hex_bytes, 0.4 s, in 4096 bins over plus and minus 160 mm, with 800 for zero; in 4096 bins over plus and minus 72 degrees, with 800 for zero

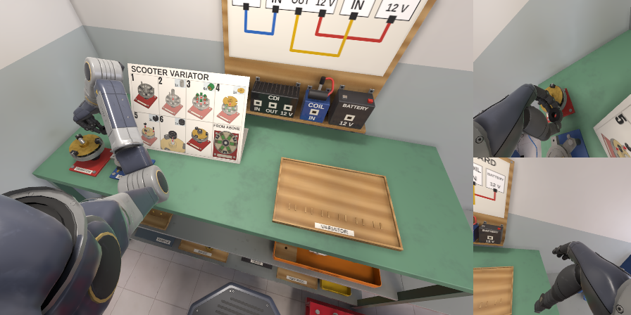R 483 293 89, 0 87 49, 69 -36 63, 96, tips 15 -12 123, 21 106 124, 4 106 125, -13 107 122, -28 104 102. L -437 482 505, 0 100 -1, 100 0 -9, 24, tips 15 -27 124, 24 -67 125, 6 -66 125, -10 -42 56, -22 -42 50. Base. Head 18 52. Camera 1423, 0 78 62, 100 0 0

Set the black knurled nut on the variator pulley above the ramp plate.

8057FE7FF80080080000080080080080080080080080080080080080080080080072041C8347FE80271FE60800800800800800800800800800800800800800800800800800800800800
